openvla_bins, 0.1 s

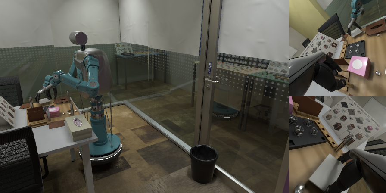R -1020 38 2085, 2 94 33, -67 26 -69, 96, tips 16 -11 123, 21 102 125, 4 102 125. L -750 10 1687, 2 94 33, 96 7 -26, 24, tips 15 -27 124, 21 -66 126, 4 -66 125. Base. Camera 1517, -2 -94 -34

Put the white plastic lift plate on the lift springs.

129 126 125 128 129 128 221 128 128 128 128 128 128 128 128 128 128 128 128 128 128 128 65 128 128 128 128 128 128 128 128 128 128 128 128
